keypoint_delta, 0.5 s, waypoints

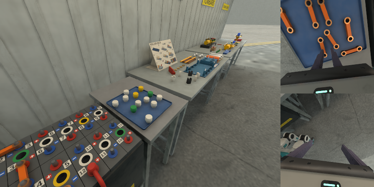R 492 256 210, 0 100 0, 99 0 13, 128. L -685 399 -78, 1 100 0, 81 -1 58, 29. Base. Camera 465, 0 54 84, 100 0 0

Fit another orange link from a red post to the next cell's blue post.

R500500500 L480512492493501503498500497 B500500500
